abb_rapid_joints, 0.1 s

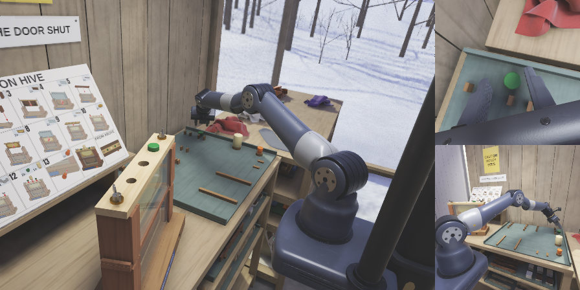R joints 29 78 24 -27 46 45, 720 -453 85, 32 -56 -77, -87 -50 0, 44. Torso joints 556. Base. Camera 80 783 639, 36 -83 -43, -89 -44 9
MoveAbsJ [29.2,78.1,23.6,-27.4,46.0,44.5], vmax, fine, tool0;
g_MoveTo 43.6;
Set_torso [556.1];
Set_base [0.0,0.0,0.0];

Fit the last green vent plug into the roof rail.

MoveAbsJ [29.3,80.3,21.9,-27.5,45.5,44.7], vmax, fine, tool0;
